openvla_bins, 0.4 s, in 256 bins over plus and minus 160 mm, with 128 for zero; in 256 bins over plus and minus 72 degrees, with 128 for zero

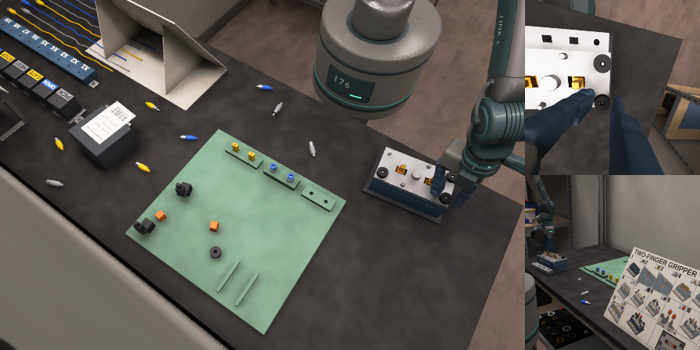R 415 52 786, 11 57 81, 73 51 -45, 29. Base. Camera 810, -1 -49 -87

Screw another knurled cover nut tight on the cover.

131 119 133 127 85 51 98 128 128 128
